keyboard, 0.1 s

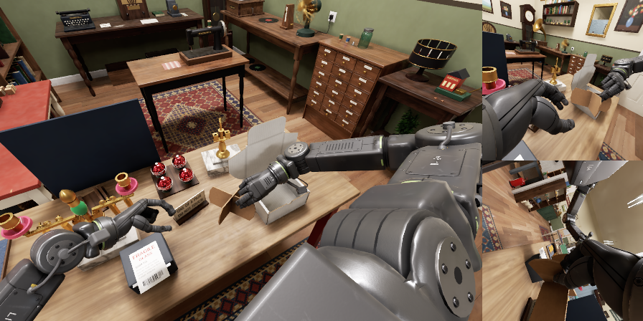R 2 506 336, -66 75 0, -50 -44 -75, 0, tips 13 31 105, 20 40 105, 5 43 104, -8 36 47, -18 35 43. L -172 465 263, 80 60 7, 3 8 -100, 26, tips 12 -20 105, 20 -58 105, 5 -59 105, -9 -34 55, -18 -33 50. Base. Head -43 45. Camera 692, 0 71 70, 100 0 0

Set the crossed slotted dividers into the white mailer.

R> d11 r2 w4 i1 e3 l2
